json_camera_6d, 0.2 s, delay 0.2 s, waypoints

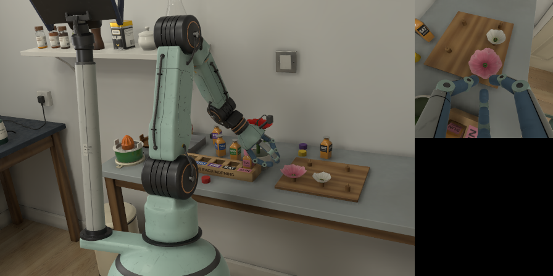R 226 73 1435, 71 68 15, -48 64 -60, 22, tips 0 -19 147, 17 10 146, -16 10 147. Base. Camera 702, -7 -93 -37
{"arm": {"position": [0.226, 0.073, 1.435], "rotation": [0.507, -0.354, -0.786, -0.484, 0.638, -0.599], "gripper": 0.022, "thumb": [0.000, -0.019, 0.147], "index": [0.017, 0.010, 0.146], "middle": [-0.016, 0.010, 0.147]}, "base": [0.000, 0.000, 0.000]}

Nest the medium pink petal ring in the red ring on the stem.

{"arm": {"position": [0.242, 0.090, 1.437], "rotation": [0.508, -0.356, -0.784, -0.479, 0.639, -0.601], "gripper": 0.023, "thumb": [0.000, -0.020, 0.147], "index": [0.017, 0.010, 0.147], "middle": [-0.017, 0.010, 0.147]}, "base": [0.000, 0.000, 0.000]}
